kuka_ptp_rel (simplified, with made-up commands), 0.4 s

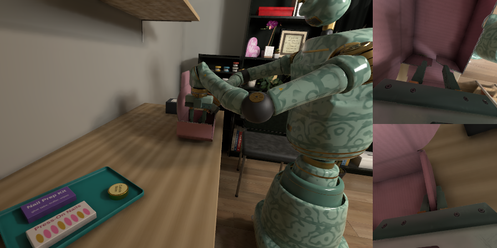R joints 81 29 -91 101 64 -89 107, 575 -100 783, 53 1 -85, 0 -100 -1, 10. L joints 72 19 -55 83 108 -136 11, 565 120 837, 0 0 -100, -100 1 0, 40. Torso joints 235. Base. Camera 465 901 1109, 17 -93 -34, -98 -20 5

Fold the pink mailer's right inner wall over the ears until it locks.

R: PTP_REL {A1 0.97, A2 0.44, A3 0.70, A4 1.27, A5 1.77, A6 -1.59, A7 0.34}
R: GRIP(13.9)
L: PTP_REL {A1 -0.09, A2 0.04, A3 -0.03, A4 0.19, A5 -0.02, A6 0.00, A7 0.12}
L: GRIP(40.8)
